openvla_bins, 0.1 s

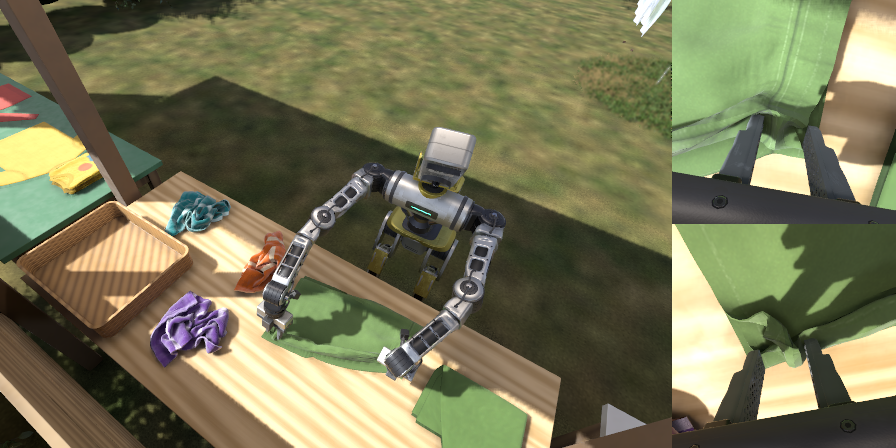R -207 361 1133, -14 75 65, 85 43 -31, 36. L 193 452 1085, 13 40 91, 85 43 -31, 36. Base. Camera 1936, 6 -66 -75

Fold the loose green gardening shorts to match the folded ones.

128 128 129 127 128 128 84 128 128 128 128 128 128 83 128 128 128
